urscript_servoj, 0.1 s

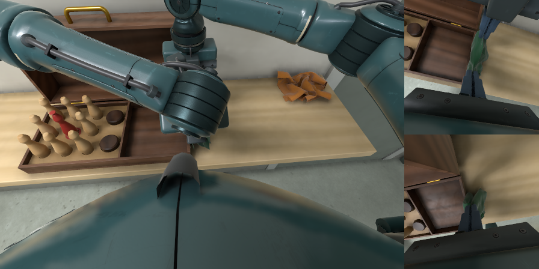R joints 87 14 -83 84 87 -97 68, 476 -14 978, 0 -1 -100, 3 -100 1, 2. L joints 98 10 -98 126 63 -96 118, 364 -7 979, 55 3 -84, 4 -100 -1, 3. Torso joints 390. Base. Head -5 55. Camera 101 -5 1306, 57 -5 -82, -9 -100 0
servoj([1.5253, 0.2467, -1.4428, 1.4744, 1.5129, -1.6952, 1.1873]) # right
rq_move(249) # right
servoj([1.7137, 0.1698, -1.7162, 2.1924, 1.1060, -1.6763, 2.0654]) # left
rq_move(247) # left
set_torso([0.390])
set_base([0.000, 0.000, 0.0000])
set_head([-0.0887, 0.9601])

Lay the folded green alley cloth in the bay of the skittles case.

servoj([1.5248, 0.2481, -1.4427, 1.4741, 1.5123, -1.6943, 1.1859]) # right
rq_move(243) # right
servoj([1.7136, 0.1682, -1.7159, 2.1902, 1.1073, -1.6762, 2.0644]) # left
rq_move(242) # left
set_base([0.000, 0.022, -0.0008])
